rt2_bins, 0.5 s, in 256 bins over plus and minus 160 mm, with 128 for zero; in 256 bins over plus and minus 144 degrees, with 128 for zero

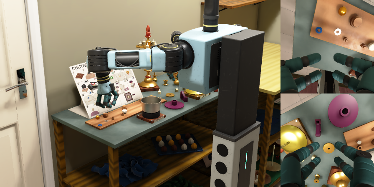R 451 -280 130, 0 0 -100, 38 92 0, 30, tips 18 -23 131, 19 23 131, -19 23 131, -19 -23 132. L 458 214 96, -17 -6 -98, 33 -94 0, 20, tips 19 18 109, 19 -18 109, -19 -18 109, -19 18 109. Base. Camera -919 1446 887, 64 -67 -36, -73 -69 -1

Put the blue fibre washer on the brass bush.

0 128 128 128 128 128 128 186 128 128 128 128 128 128 128 128 128 128 128 128 134 143 95 128 129 127 210 128 128 128 128 128 128 128 128 128 128 128 128 128 128 128
